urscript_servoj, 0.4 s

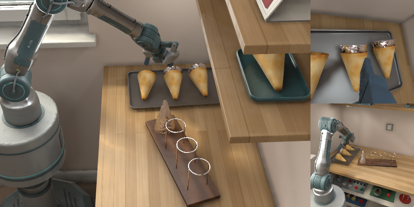R joints 9 23 104 43 33 82, 663 -8 149, 48 30 -82, 77 -59 24, 90. Torso joints 125. Base. Camera 149 -1480 1291, 22 72 -66, 96 -29 0
servoj([0.1578, 0.3998, 1.8184, 0.7484, 0.5721, 1.4263])
rq_move(0)
set_torso([0.125])
set_base([0.000, 0.000, 0.0000])

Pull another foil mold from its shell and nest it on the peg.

servoj([0.0114, 0.5343, 1.6207, 0.3012, 0.5427, 1.6954])
set_base([0.000, 0.000, 0.0001])
